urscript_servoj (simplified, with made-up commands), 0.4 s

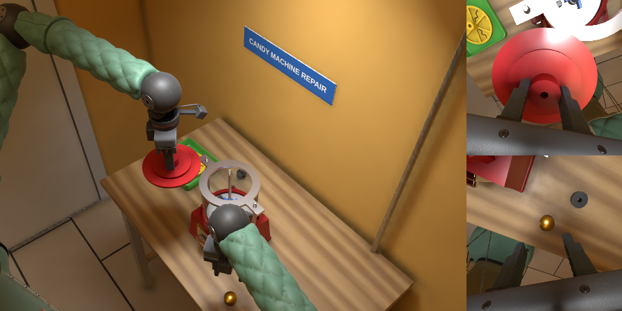R joints 96 52 -88 133 97 -93 -134, 546 -155 129, 0 0 -100, 59 -81 0, 50. L joints 126 43 -100 123 119 -89 41, 569 107 307, 0 0 -100, -58 -81 0, 39. Torso joints 441. Base. Camera 206 -578 1121, 44 53 -73, 77 -63 1
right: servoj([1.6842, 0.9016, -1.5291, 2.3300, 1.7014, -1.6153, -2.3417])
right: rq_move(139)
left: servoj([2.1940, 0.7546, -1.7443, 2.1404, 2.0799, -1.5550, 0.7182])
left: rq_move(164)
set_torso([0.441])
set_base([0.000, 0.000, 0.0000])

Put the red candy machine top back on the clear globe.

right: servoj([1.6022, 0.9188, -1.5882, 2.3456, 1.5822, -1.5621, -2.4724])
left: servoj([2.2327, 0.5861, -1.7511, 1.9564, 2.1407, -1.5535, 0.9424])
left: rq_move(197)
